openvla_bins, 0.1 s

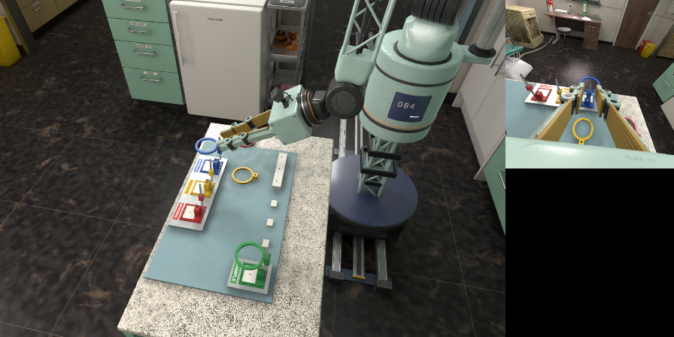R -68 -81 955, -82 25 51, 20 -72 67, 30. Base. Camera 788, 0 -69 -73

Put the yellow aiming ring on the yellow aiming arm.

142 130 126 128 129 127 48 128 128 128
